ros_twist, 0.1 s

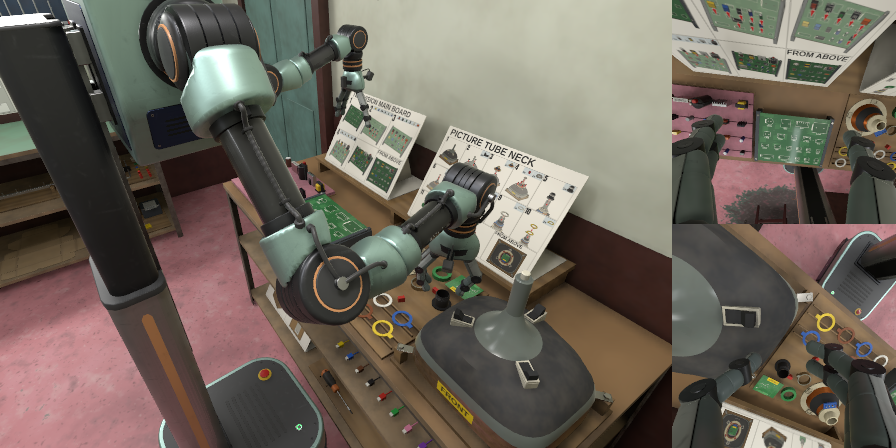R 402 -388 204, 0 8 -100, -57 82 7, 49, tips 0 -34 146, 12 32 147, -12 32 147. L 657 237 339, 0 0 -100, 0 -100 0, 126, tips 0 75 145, 12 -74 147, -12 -74 147. Base. Camera -100 -751 760, 46 69 -56, 81 -58 -4

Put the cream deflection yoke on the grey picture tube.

right_twist: {linear: {x: 0.160, y: 0.160, z: -0.086}, angular: {x: -0.10, y: 0.02, z: 0.06}}
right_gripper: {position: 0.048}
right_thumb: {thumb_x: 0.000, thumb_y: 0.000, thumb_z: 0.000}
right_index: {index_x: 0.000, index_y: 0.000, index_z: 0.000}
right_middle: {middle_x: 0.000, middle_y: 0.000, middle_z: 0.000}
left_twist: {linear: {x: 0.002, y: 0.004, z: -0.003}, angular: {x: 0.00, y: 0.00, z: 0.00}}
left_gripper: {position: 0.126}
left_thumb: {thumb_x: 0.000, thumb_y: 0.000, thumb_z: 0.000}
left_index: {index_x: 0.000, index_y: 0.000, index_z: 0.000}
left_middle: {middle_x: 0.000, middle_y: 0.000, middle_z: 0.000}
cmd_vel: {linear: {x: 0.000, y: 0.000}, angular: {z: 0.00}}
